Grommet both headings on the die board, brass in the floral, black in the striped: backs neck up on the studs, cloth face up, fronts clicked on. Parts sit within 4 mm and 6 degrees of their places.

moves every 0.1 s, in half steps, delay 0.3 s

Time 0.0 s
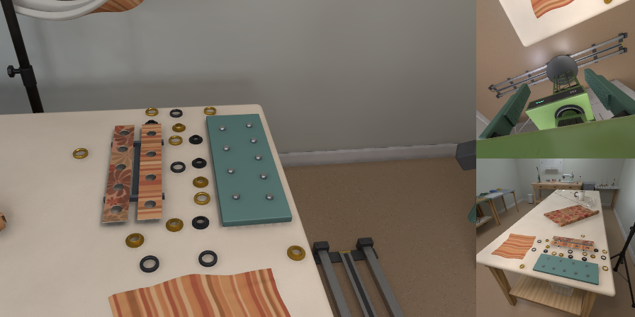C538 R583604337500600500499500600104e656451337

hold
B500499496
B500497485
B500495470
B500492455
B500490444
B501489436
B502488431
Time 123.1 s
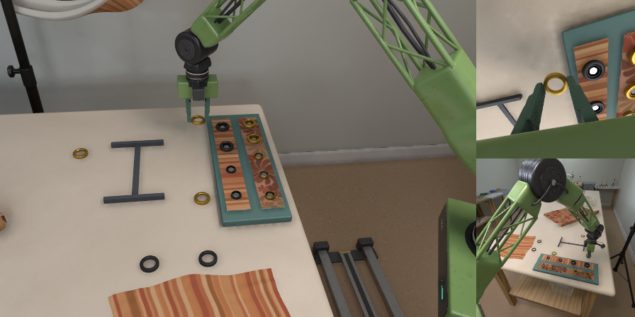C538 R480684521499600500599501513040e552542477

R582500438
R582500438
R581502440
R577504444
R559506458
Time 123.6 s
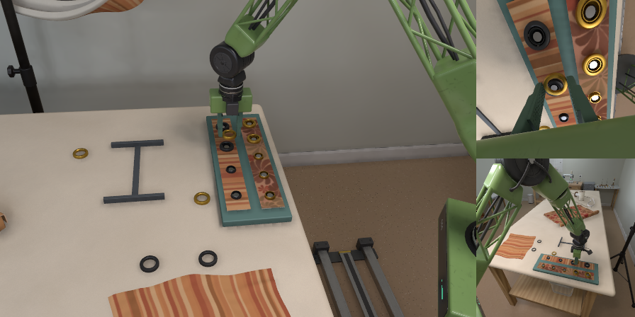C538 R503684504499600500599501513040e563528468

R539510472
R517512486
R504510495
R500508500
hold
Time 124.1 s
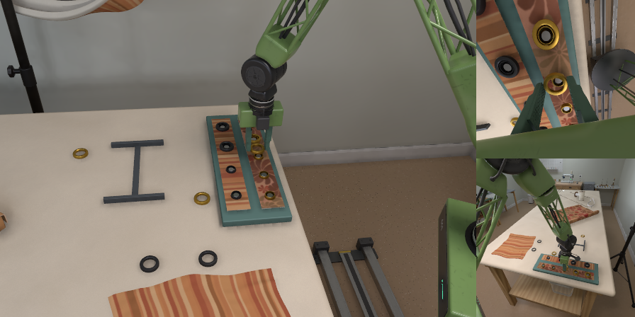C538 R521685491500600500599500513040e570521462

hold
hold
R500504500
R502508501
R500512500
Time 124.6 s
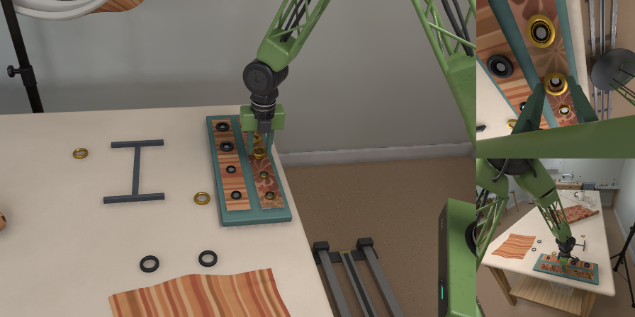C538 R521687490500600500599500513040e569522463

R500512500
R500512500
R500510500
hold
hold
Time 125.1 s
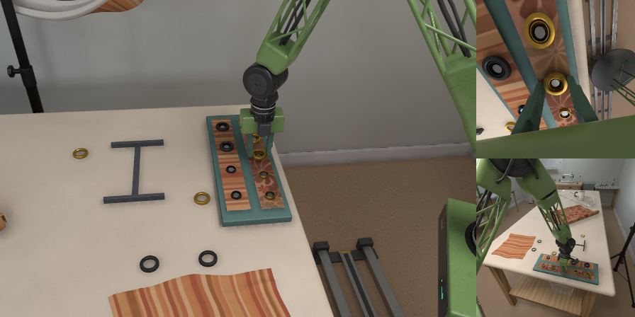C538 R522690490500600500599500513040e568523464

hold
R500502500500500500511
R500500500
R499498502
R499492502
R493482499
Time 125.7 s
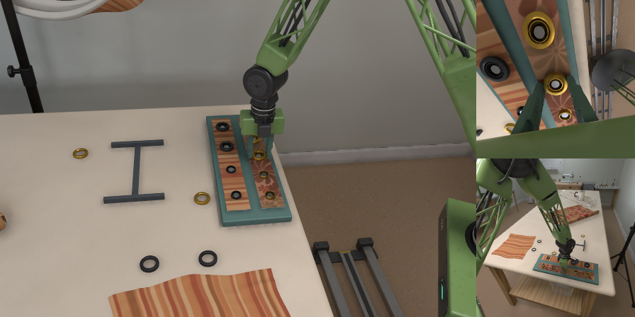C538 R522690490500600500599500513043e567524464

R479470501
R446474502
R414484504
R395494504
R391496506
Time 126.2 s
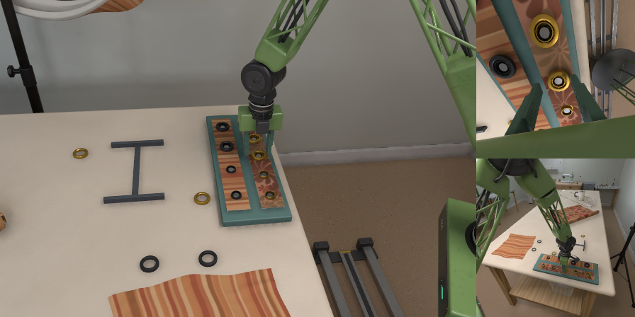C538 R519686490500600500599500513052e569522462

R390500505
R390502505
R390500505
R391500506
R390502505
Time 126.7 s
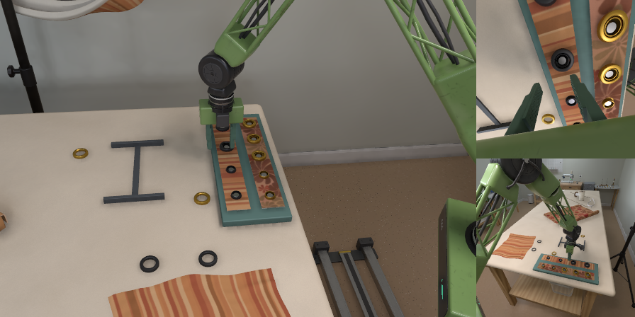C538 R492684492500600500599500513052e556530460

R390502505
R391500506
R392500504
R391502503
R391502506
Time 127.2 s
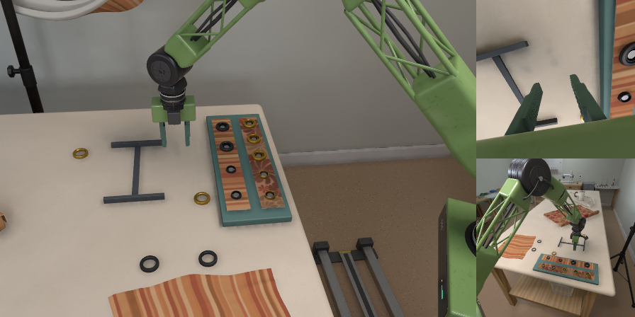C538 R461684493501600500599499513052e541544460

R391502506
R390502505
R390502505
R391502506
R402506505
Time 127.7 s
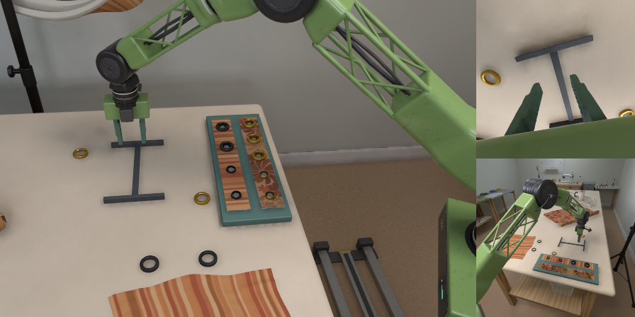C538 R431684494501600500599499513052e525563460

R411510504
R427516504
R451524503
R475524502
R490516502
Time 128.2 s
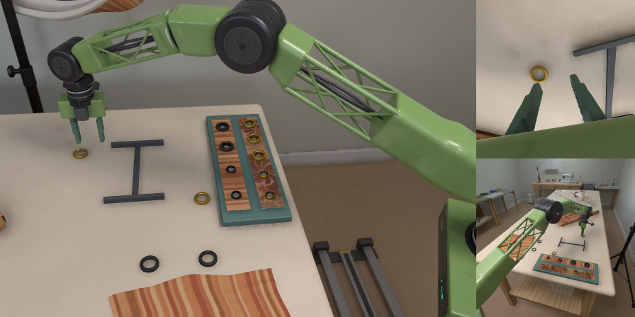C538 R403685495501600500599500513052e508590461

R497512500
hold
hold
R502500501
hold
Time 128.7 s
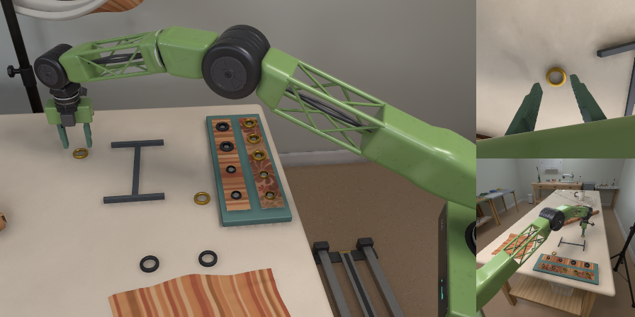C538 R396690496500600500599500513052e503603461

hold
R500502500
R500510500
R500520500
R500524500
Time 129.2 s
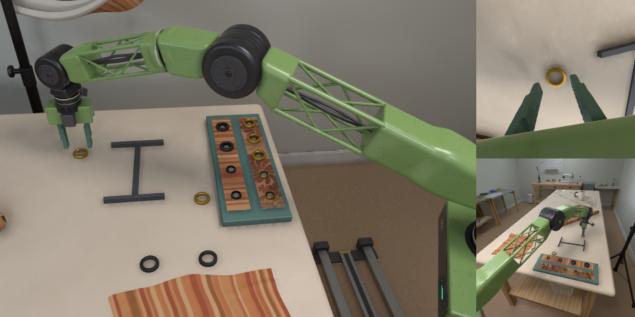C538 R396690496500600500599500513052e503602461

R500524500
R500520500
R500514500
R500506500
R500502500
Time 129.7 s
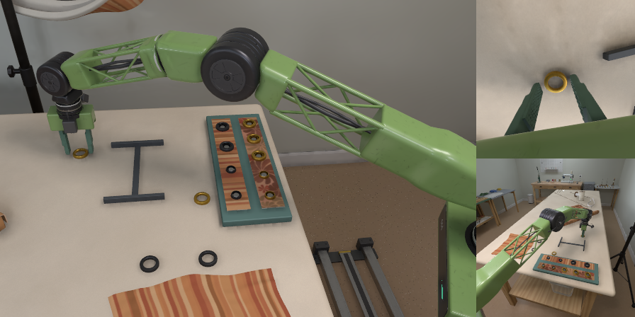C538 R396696496500600500599500513052e503604461

hold
hold
R500500500500500500482
hold
hold
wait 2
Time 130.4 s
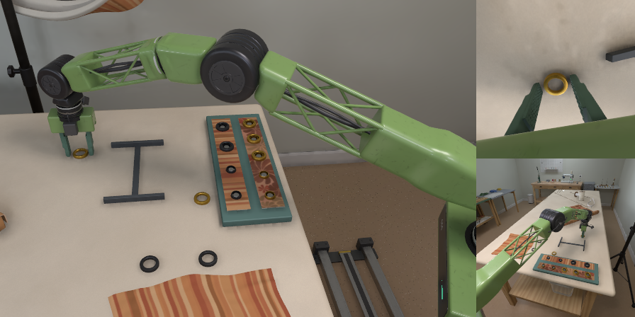C538 R396697496500600500599500513051e502605462

R500500500500500500491
R500498500
R500486500
R500470500
R500450500
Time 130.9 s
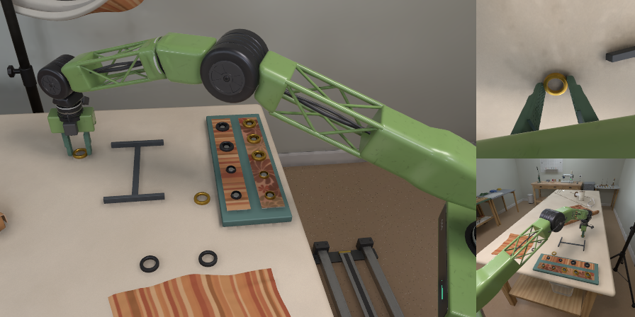C538 R396697496500600500599500513040e502605462

R500440500
R501446498
R500464500
R500484500
hold
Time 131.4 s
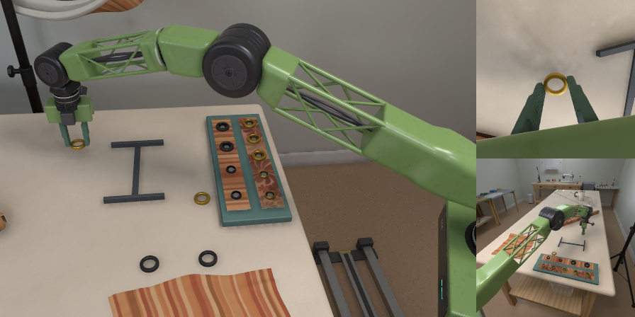C538 R396687496500600500599500513040e504601461

hold
hold
B498504498
B493513493
B486526487
